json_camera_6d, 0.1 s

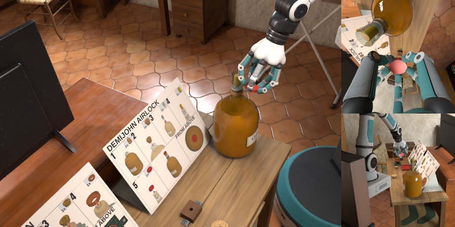R 257 -89 1038, -29 81 52, 10 56 -82, 40, tips 0 -28 146, 26 -9 146, 16 23 146, -16 23 146, -27 -9 146. Base. Camera 1033, -10 -73 -68
{"arm": {"position": [0.257, -0.089, 1.038], "rotation": [0.953, 0.184, 0.242, 0.099, 0.563, -0.820], "gripper": 0.040, "thumb": [0.000, -0.028, 0.146], "index": [0.026, -0.009, 0.146], "middle": [0.016, 0.023, 0.146], "ring": [-0.016, 0.023, 0.146], "little": [-0.027, -0.009, 0.146]}, "base": [0.000, 0.000, 0.000]}

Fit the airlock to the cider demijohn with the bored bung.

{"arm": {"position": [0.245, -0.119, 1.039], "rotation": [0.989, 0.088, 0.118, 0.039, 0.614, -0.788], "gripper": 0.025, "thumb": [0.000, -0.018, 0.142], "index": [0.012, -0.004, 0.140], "middle": [0.008, 0.011, 0.140], "ring": [-0.008, 0.010, 0.140], "little": [-0.014, -0.005, 0.140]}, "base": [0.000, 0.000, 0.000]}
